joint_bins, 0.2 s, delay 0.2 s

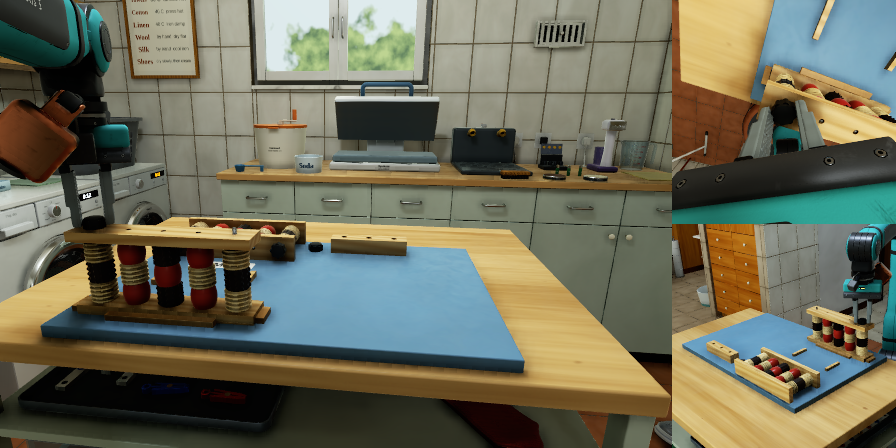R joints -18 -12 104 0 88 169, 505 146 1035, 0 0 -100, 48 -88 0, 28. Camera -37 -218 1180, 96 6 -26, 6 -100 0

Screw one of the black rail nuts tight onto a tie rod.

128 128 128 128 128 88 88
